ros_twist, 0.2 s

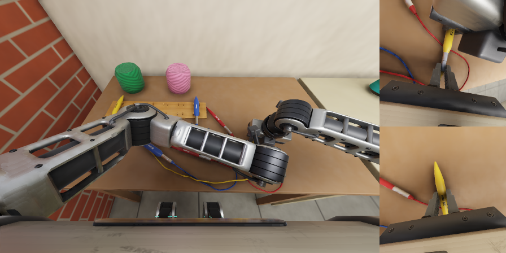R 359 -254 25, 25 -8 -96, -28 -96 0, 18. L 264 -223 28, 31 -36 -88, -27 -92 28, 11. Base. Head 0 54. Camera 113 0 451, 59 0 -81, 0 -100 0

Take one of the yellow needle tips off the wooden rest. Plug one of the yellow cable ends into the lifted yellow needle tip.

right_twist: {linear: {x: -0.011, y: 0.002, z: -0.004}, angular: {x: 0.00, y: 0.00, z: 0.00}}
right_gripper: {position: 0.000}
left_twist: {linear: {x: 0.015, y: -0.004, z: 0.001}, angular: {x: -0.02, y: -0.03, z: -0.01}}
left_gripper: {position: 0.000}
cmd_vel: {linear: {x: 0.000, y: 0.000}, angular: {z: 0.00}}
head: {pan: 0.00, tilt: 0.00}
